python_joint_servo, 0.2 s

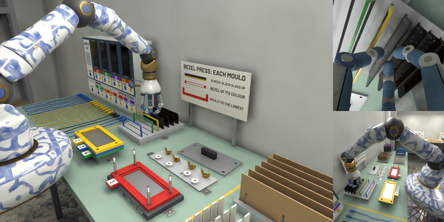R joints -23 53 -9 74 9 54 7, 604 171 78, -1 0 -100, 100 9 0, 16, tips 0 -16 147, 14 8 147, -13 8 146. Torso joints 573. Base. Camera 96 -732 473, 51 78 -35, 83 -55 -2
arm.servo_j([-0.397, 0.917, -0.160, 1.292, 0.160, 0.950, 0.117])
arm.gripper.move(0.016)
arm.move_thumb(0.000, -0.016, 0.147)
arm.move_index(0.014, 0.008, 0.147)
arm.move_middle(-0.013, 0.008, 0.146)
torso.move(0.573)
base.move(0.000, 0.000, 0.000)

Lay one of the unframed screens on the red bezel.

arm.servo_j([-0.397, 0.916, -0.160, 1.293, 0.160, 0.948, 0.117])
arm.gripper.move(0.012)
arm.move_thumb(0.000, -0.013, 0.147)
arm.move_index(0.012, 0.007, 0.147)
arm.move_middle(-0.011, 0.007, 0.146)
